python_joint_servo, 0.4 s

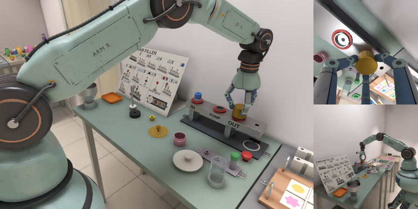R joints 38 51 57 5 66 62, 506 -405 147, 0 0 -100, -21 -98 0, 45, tips 0 -29 146, 28 16 146, -26 15 146. Torso joints 285. Base. Camera -219 -379 519, 81 35 -48, 40 -92 0
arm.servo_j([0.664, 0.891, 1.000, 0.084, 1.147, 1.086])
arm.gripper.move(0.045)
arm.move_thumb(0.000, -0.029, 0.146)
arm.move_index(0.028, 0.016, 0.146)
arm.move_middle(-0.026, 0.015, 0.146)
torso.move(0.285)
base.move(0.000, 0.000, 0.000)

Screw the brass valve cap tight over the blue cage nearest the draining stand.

arm.servo_j([0.662, 0.898, 0.986, 0.078, 1.152, 2.001])
arm.gripper.move(0.030)
arm.move_thumb(0.000, -0.006, 0.136)
arm.move_index(-0.003, 0.000, 0.131)
arm.move_middle(0.003, 0.000, 0.130)
